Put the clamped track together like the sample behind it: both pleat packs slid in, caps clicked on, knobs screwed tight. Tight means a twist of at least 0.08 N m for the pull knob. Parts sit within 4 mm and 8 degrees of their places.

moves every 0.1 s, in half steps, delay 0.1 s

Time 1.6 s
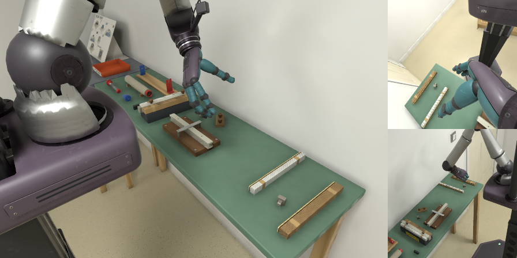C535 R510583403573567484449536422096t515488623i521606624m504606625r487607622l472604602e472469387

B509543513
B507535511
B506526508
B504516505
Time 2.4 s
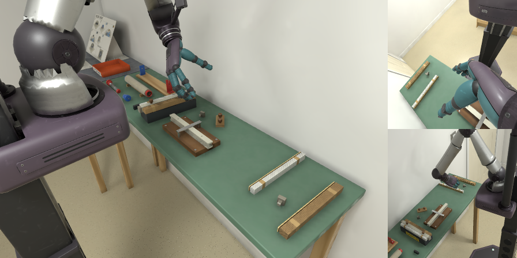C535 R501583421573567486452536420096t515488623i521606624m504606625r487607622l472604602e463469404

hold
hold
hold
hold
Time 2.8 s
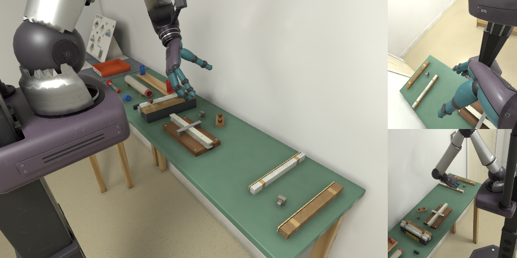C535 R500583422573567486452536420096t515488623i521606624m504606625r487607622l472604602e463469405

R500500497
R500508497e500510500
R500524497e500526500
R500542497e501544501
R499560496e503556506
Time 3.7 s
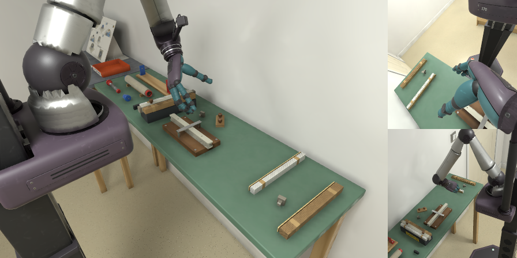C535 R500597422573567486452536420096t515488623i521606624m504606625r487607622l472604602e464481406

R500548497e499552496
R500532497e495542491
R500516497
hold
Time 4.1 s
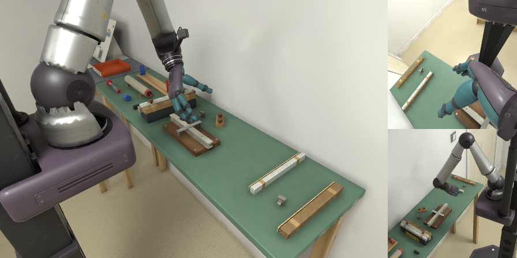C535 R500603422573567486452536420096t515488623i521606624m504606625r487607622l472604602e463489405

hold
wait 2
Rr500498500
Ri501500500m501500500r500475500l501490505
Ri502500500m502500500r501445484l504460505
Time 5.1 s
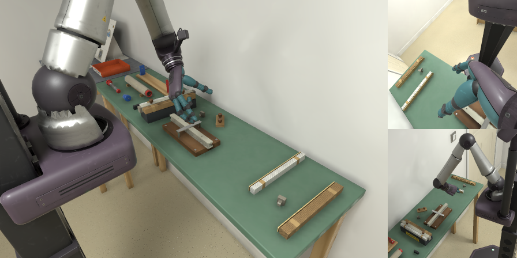C535 R500603422573567486452536420096t515488623i523606624m506606625r489540570l479538569e463489405

Rr501500496l500500494
R503500494501504501500t500506501i500491501m500493500l500501497
R517508489505516511500t500512501i500485501m500488500
R537516484512530524500t500513501i501486501m500488500
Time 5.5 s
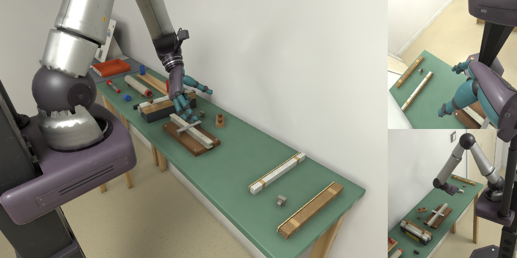C535 R501603422572568485450536421089t515494624i523596626m506600625r490540566l478539561e464489404

R563528473525550540500t500513500i501489500m500488500
R583536465536566549500t500512500i500489500m500488500
R597544457550580552500t500513500i500490500m500488500
R606548451560586548500t500506500i500496500m500490500
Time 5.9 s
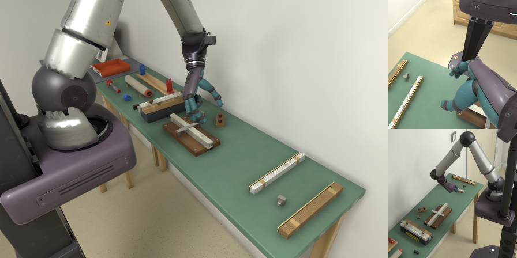C535 R511609417547585478420531448058t515510624i524582626m506584625r490540566l478539560e477492397

R609552446570588541500t500504500i500496500m500495500
R607554444576588533500t500503500m501497500
R604556441580588523500t500504500i500497500l501500499
R602556441582590513500t501513499i499493499m500493499r500500497l501500497
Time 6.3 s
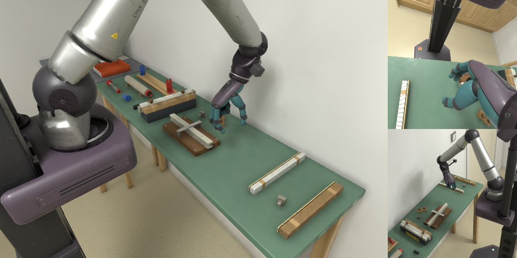C535 R527619410521598498402521503048t515515624i524578626m507579625r490540566l479539560e494500377

R599558441583590503500t500504500i500498500m500497500r499500500l500500499
R595558443582588493500t500498500i500502500m500501500l500500501
R589558445575584480500e513596280
R577552451567578475500e491620265
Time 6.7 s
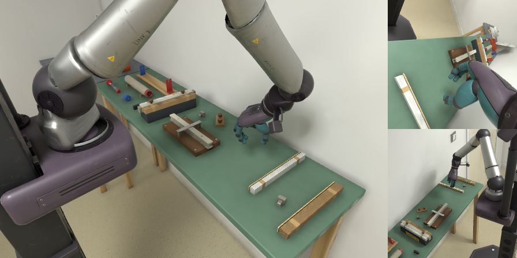C535 R543628403528592529417508555044t515518624i524577625m507577625r490540566l479539560e502512347

R562542463553566474500e472624286
R544528474539550477500e465610334
R527514488523532484500
hold
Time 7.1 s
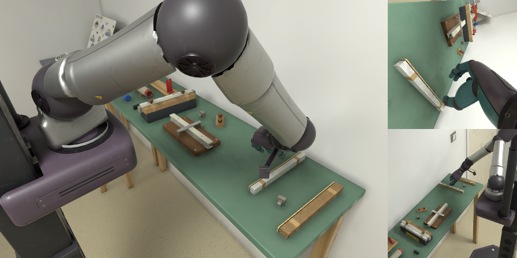C535 R553634397549579538438500579046t515516624i524578625m507578625r490540566l479539560e498529319

R501500501506506494500
hold
hold
R499502501t500501500i500499500m500499500
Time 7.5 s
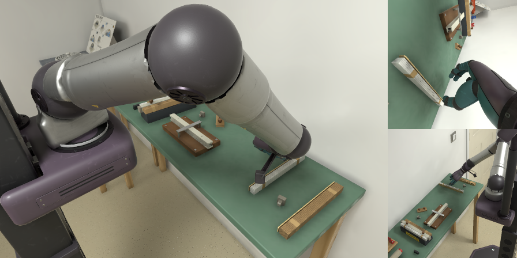C535 R553634398552576538441500580046t515516624i524578625m507578625r490540566l479539560e497531316

R506518503t500505500i500495500m500495500e507524496
R517536506e514550492
R525554509t500501500i500499500m500499500e520576489
R529564511t500509499i500496499m500496499r500500499l500500499e521588491
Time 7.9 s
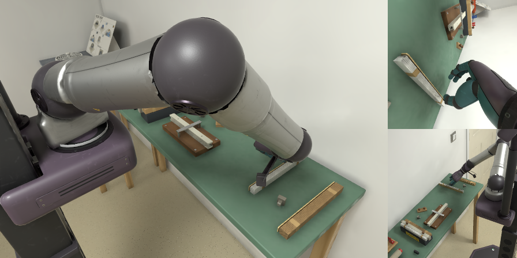C535 R556638398552576539440500580038t515520624i524574625m507574625r490540566l479539560e499537315

R528566509t500502500i500498500m500498500r501500500e519588493
R522564509t500507499i500496499m500496499r500500499e514586495
R515556507500502500500t500497500i500500501m500500501r500500501l501500500e509576495
R508550506i500501500e503564494
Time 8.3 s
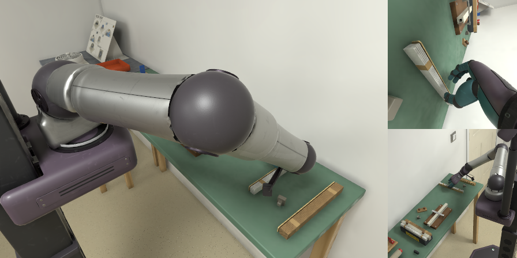C535 R560649400551577539440499580030t515525624i524571625m506571625r490540566l479539559e502551314

R506532503e500544494
Re500524497
hold
hold
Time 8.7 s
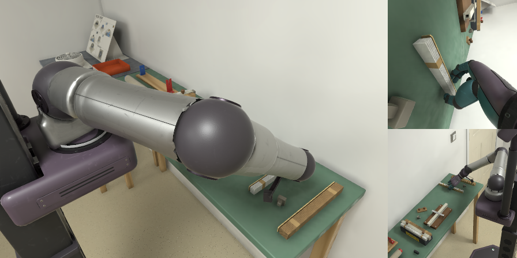C535 R561653400552577538441499581035t515522624i524572625m507572626r490540566l479539559e502557314

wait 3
R496498501i500500501
hold
R496498501
R496498501i501500500
Ri501501500
hold
hold
Rt500505501i500494500m500494500
Rt500511501
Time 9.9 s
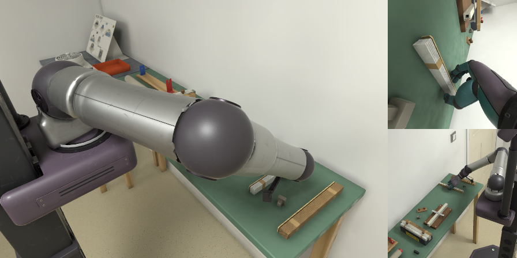C535 R561653400552577538441499581033t515522624i524571626m507571626r490540566l479539559e502556313

Rt500510500i500493499m500494499
Rt500506500i500494500m500494500
Rt500503499i500496499m500496499r500500499
Rt501511496i499493498m499494497r500500497l500500498
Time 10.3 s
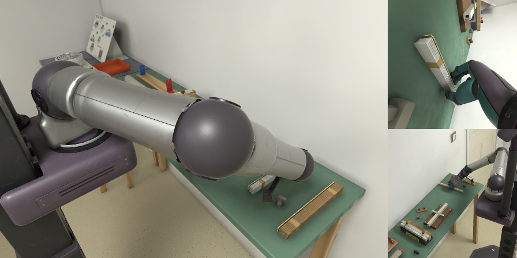C535 R561653400552577538441499581019t515530625i524564626m507564626r490540566l479539559e502556313

R497496500t502520493i498491497m499491496
R497472500t501514495i499494498m500495498r500500497l501500497e492490491
R492450500500506500500t501514495m500494498r500500497e482474481
R475442499500526500500t501514496i499493498r500500497l501500498e467460465
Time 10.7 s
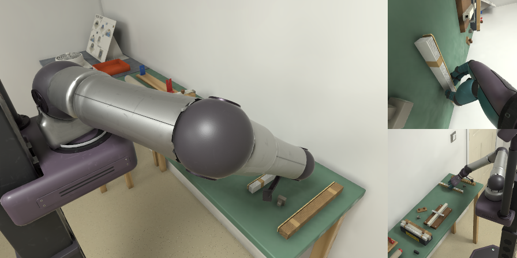C535 R561650400552577538441499581016t515532624i524563625m506563625r490540563l479539556e501555312

R453450500500552500500r500500497l500500498
R439468503500570500500t501515496i499492498r500500497l500500498
R431482503500582500500
R428490500500586500500t501514496r500501497l500501498
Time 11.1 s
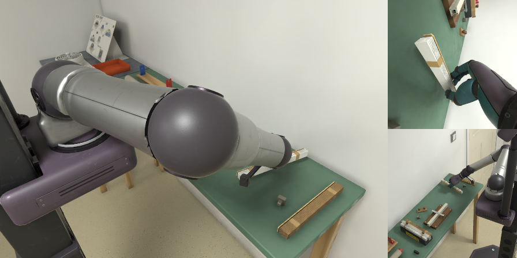C535 R553644400561577519470500595016t515532624i524563625m506563625r490540559l479540554e494549306

R428492500500588500500t501513496i499493498l500501498
R429494499499586499500t501514496e499548493
R431494497499586499500t501515495m500493497r500501499l500501499
R431494497499588499500t501516494i499492497l500501499
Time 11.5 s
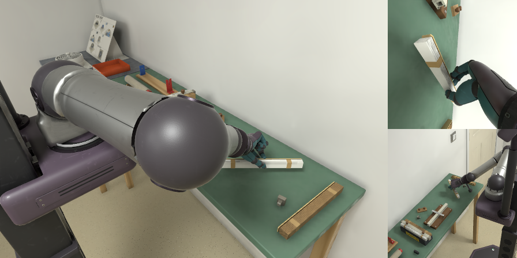C535 R543643399563577490517499598016t515532624i524563625m506563625r490541557l478541552e493554304

R432494499499588499500t501515495r500501499e543600542
R434494500499588499500r499501499e552612563
R435498499497586500500t502517495i498491498m499492497e554620579
R439504503497578500500t502519493i498491497m499491496r499502499e551616587
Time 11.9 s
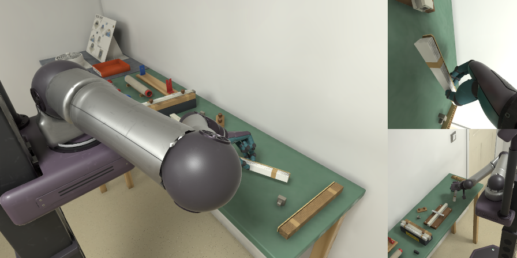C535 R532642398551577462561499579016t515532624i524563625m507563625r490542556l478541551e500570311

R446512505497564500500i498490497e539604587
R459522512497544500500t502518494e528582573
R471528514e517558556
R484524512
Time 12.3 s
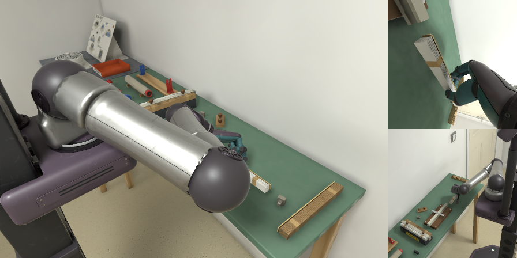C535 R524645398538577448581500559016t515532624i523563625m506563625r489543556l478542551e505584323

Rt501512496i499493498m500494498
hold
Ri499494498m500495498
Rm499494498
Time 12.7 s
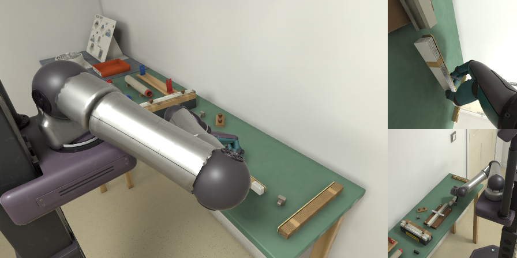C535 R523647399537577448582500558016t515531624i523563625m507563625r489543556l478542551e505586325

Rt501514496i499493498
hold
Rt501515496i499492498
R499500499
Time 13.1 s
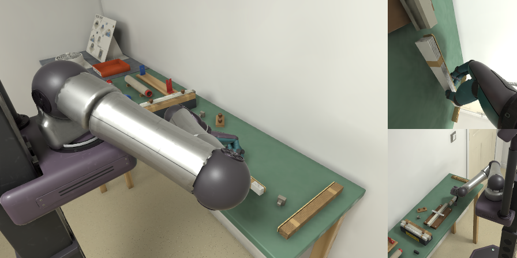C535 R523647399537577447582500558016t515532624i523563625m506563625r489543556l478542551e505586325

Rt501514496
hold
Rt501512496i499493498
hold
R500498500t501511497i500494498m500495498
hold
Rl502498502
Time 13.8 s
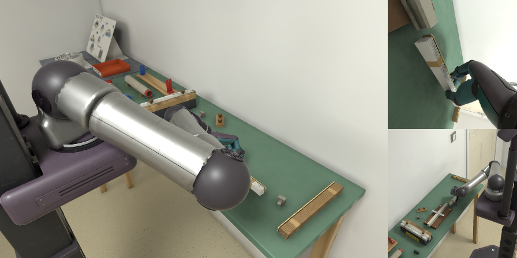C535 R524647399537577447582500558017t515531624i524563625m506563625r489543556l478542551e505586325

hold
Rl501498502
Rl501498502
hold
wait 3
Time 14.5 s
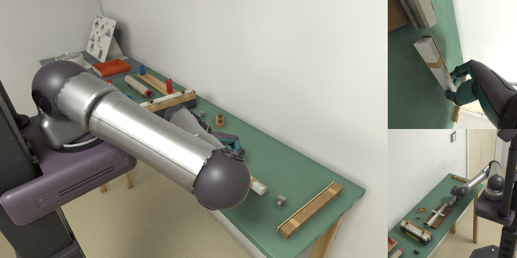C535 R524647399537577448581500558017t515531624i524563625m506563625r489543556l479538554e505586325

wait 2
R497500500501500499500
R496500504503500497500
R494500506504500496500
R496500507504500493500
hold
R497500503
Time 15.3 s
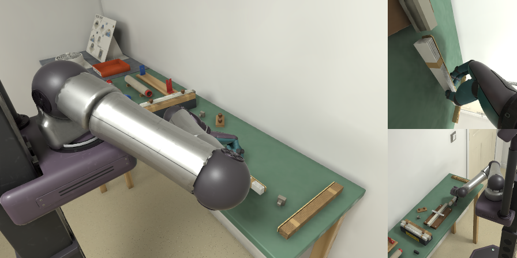C535 R523647400539577449581497558017t515531624i524563625m506563625r489543556l479538554e505586326

R497498503
R494498506
R494498506
R493500507
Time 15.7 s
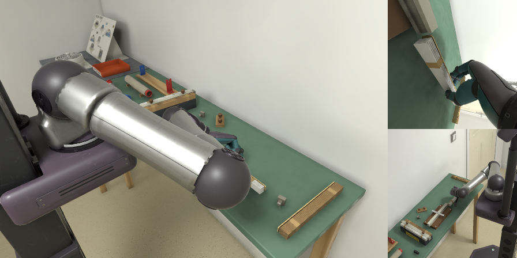C535 R523647401540576449581496558017t515531624i524563625m506563625r489543556l479538554e506587327

R493500507
R493498507
R494498506
hold
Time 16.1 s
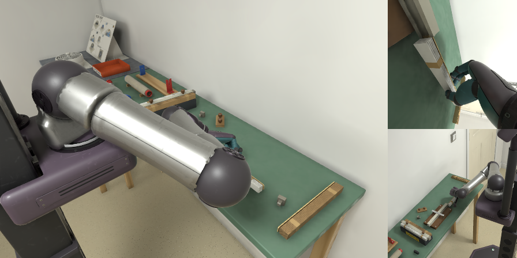C535 R522647402540576449581496558017t515531624i524563625m506563625r489543556l479538554e506587328

hold
hold
R490498510
R483498522e505520526
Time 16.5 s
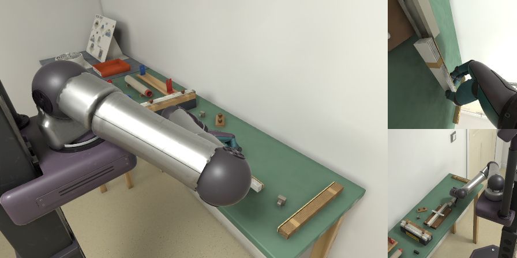C535 R522647402540576449581496558017t515531624i524563625m506563625r489543556l479538554e506588329

R471500539
R462500550e523520570
R452500565e538504600
R446498574e544488624
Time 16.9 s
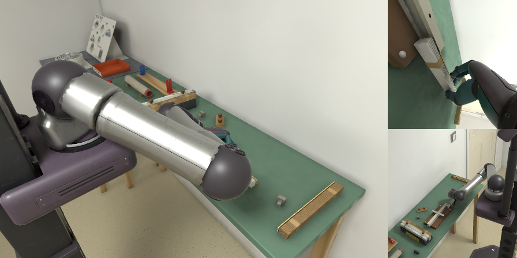C535 R517648410540577449581496558017t515531624i524563625m506563625r489543556l479538554e510591338

R446498574500500500500e540482628
R452498565e529484614
R467498543e517486578
R481498524
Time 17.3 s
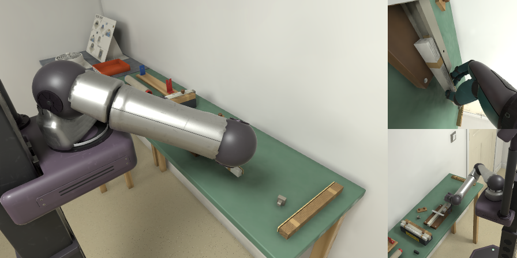C535 R509647420540576449581496558017t515531624i524563625m506563625r489543556l479538554e515588356

hold
hold
hold
Rt501509498i499496499m500496499l500500501
Rt500503500i500499500m500499500l500500501
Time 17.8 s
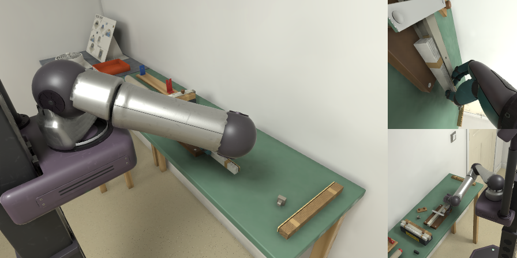C535 R508647422540577449581496558017t515531624i524563625m506563625r489543556l479538554e515588359

Rt500499500i500501500m500501500l501500500
Rt500497500i500503500m500503500l501500500
Rt500495500i500505500m500505500
Rt500491500i500508500m500508500r500499502l500500502
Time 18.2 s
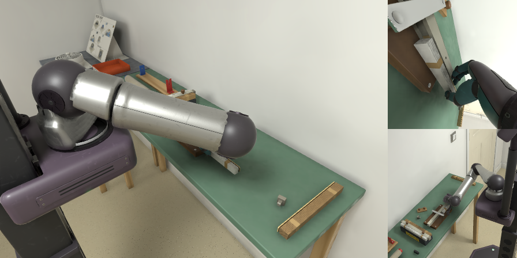C535 R508647422540577449581496558023t515528624i524566625m506567625r489544556l479538554e515588359

Rt500493500i500506500m500506500r501497504
Rt500496500r501497507l500501504
Rr500499504
Rr500500502l500501503
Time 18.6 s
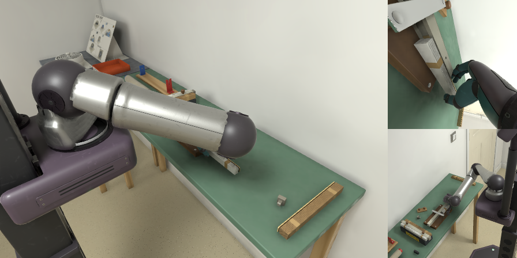C535 R508647422540577449581496558036t515521625i524572625m506572625r490541562l479538558e515588359

R502498496501500501500r500500502
R510498482511500509500
R522496468522500517500r500500502
R532496453532500525500r500500502e475472355
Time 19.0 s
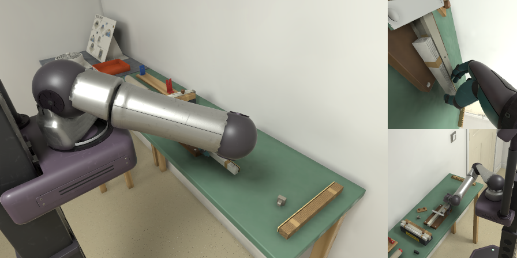C535 R510647420537580453582497558036t515521625i524572625m506573625r490541564l478539559e515586353

R535496447538500528500r500500502e460468334
R537494443539500529500e441466326
R535494444540498528500e426464333
R537496443540498528500e411464341
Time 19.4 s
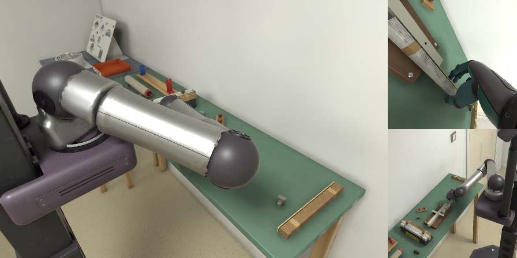C535 R515647412523593470582498557036t515521625i524572625m506573625r490540566l478539559e508581327

R537496443540498528500e401464351
R537496443539500529500e400460366
R537496443539500529500e401456385
R537498443539500529500e406454405
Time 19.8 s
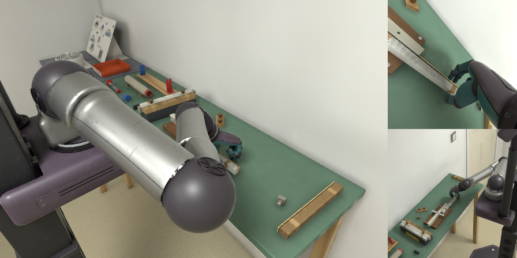C535 R521648404508599491582499558036t515521625i524572625m506573625r490541566l478539559e493575305

R538498444542500529500e417446425
R536500446542498529500e433432442
R538498447540498528500
R539498454536500526500
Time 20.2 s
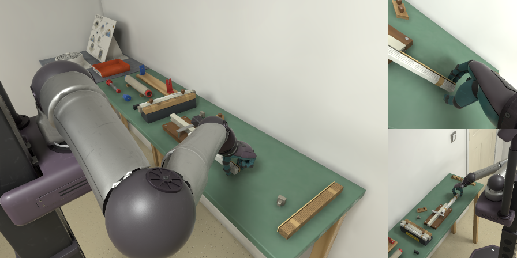C535 R526648396491599512581500558036t515521625i524572625m506573625r490541566l478539559e482565294

R539498465532500522500e510402510
R540498484525502515500e525424523
R529498519517502509500
R509498550
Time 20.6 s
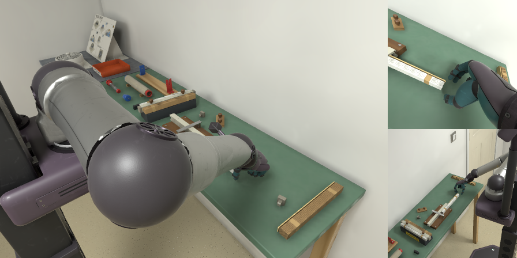C535 R531648393481595527581500558036t515521625i524572625m506573625r490541566l478539559e484552297

R480500572e518562507
R460500580
R449498582
R445498584e505602509
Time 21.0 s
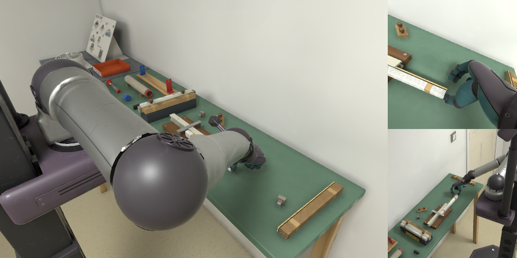C535 R527648405480594528581500558036t515521625i524572625m506573625r490541566l478539559e487562298

R443498582e510600519
R442498581e512598527
R442498581
R443498579
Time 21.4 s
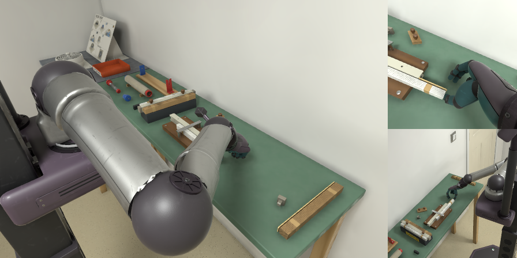C535 R518648418480594528581500558036t515521625i524572625m506573625r490541566l478539559e489577302

R452498568
R461498554e519550537
R469498540
R477500528
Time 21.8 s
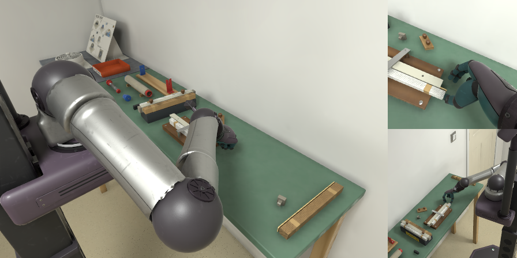C535 R511648428480594528581500558036t515521625i524572625m506573625r490541566l478539559e492586308

R486500517
hold
hold
hold
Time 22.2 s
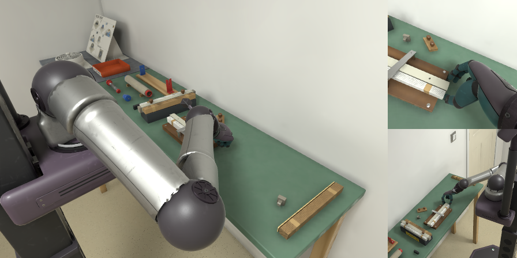C535 R510648430480594528581500558036t515521625i524572625m506573625r490541566l478539559e493588310

hold
R507476487499500499500t500497500i500503500m500503500
R522456471497494497500t500491500i500510500m500509500e502438479
R545450446489476488500m500509500e509380475
R567460425479456481500e516328482
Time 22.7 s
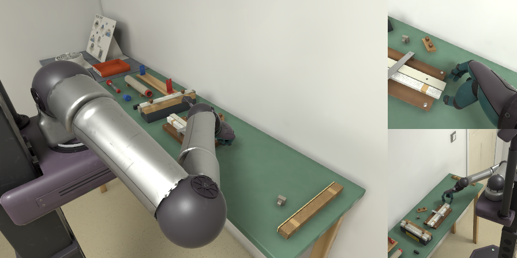C535 R513643426481595525579500561050t515514625i524580625m506580625r490541566l478539559e494580307

R585476410472440471500e517298498
R592486409472434465500
R576490427479446470500
R553492449488462476500e504386527
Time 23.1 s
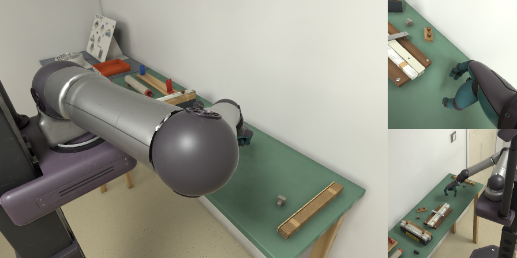C535 R526641412491599507555499583054t514512625i524582625m506582625r490541566l478539559e496549308

R532496467493476484500e504426527
R523498475496482487500e502444523
R517504481495484489500e509440536
R514518483493486490500e530390601
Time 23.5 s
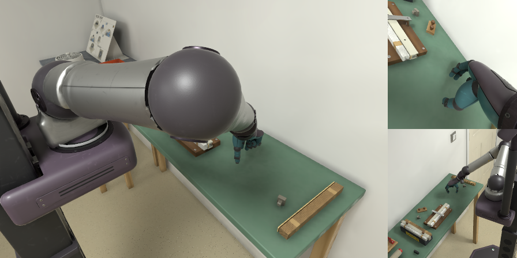C535 R532641407499600503544498590054t515512625i524582625m506582625r490541566l478539559e497538312

R515510480495486489500e533334679
R520492478496486490500e520332694
R525478476499484490500e501382643
R527480471497480489500e494438581
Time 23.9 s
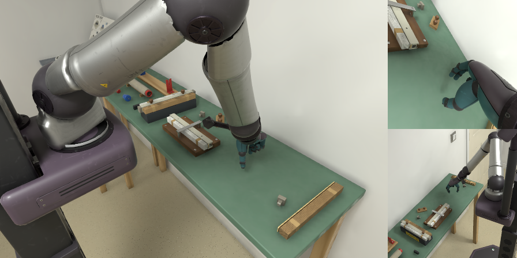C535 R535641404505600500537498593054t515512625i524582625m506582625r490541566l478539559e501515338

R544492447495464477500e498474538
R567498422492446466500
R584502403492434455500
R590502394494428450500e505532456
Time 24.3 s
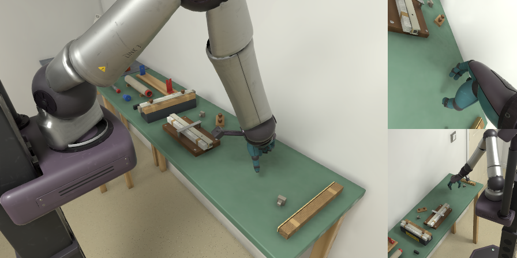C535 R545640394521598500513497599054t515512625i524582625m506582625r490541566l478539559e500512342

R591504390498426449500e502556421
R594504387504424449500e497580395
R594504387508426451500e493604380
R591504390512430452500e490618385
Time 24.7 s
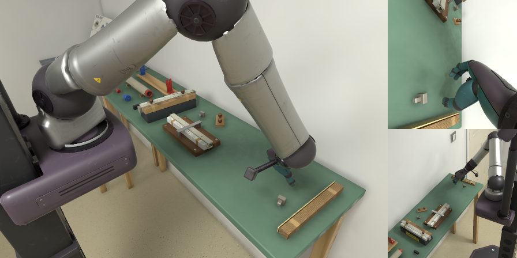C535 R562640378544588516471498596054t515512625i524582625m506582625r490541566l478539559e500523327

R578504403512440461500e492618408
R561504422512452469500e493612429
R535502450507470482500e494576456
Re496544476
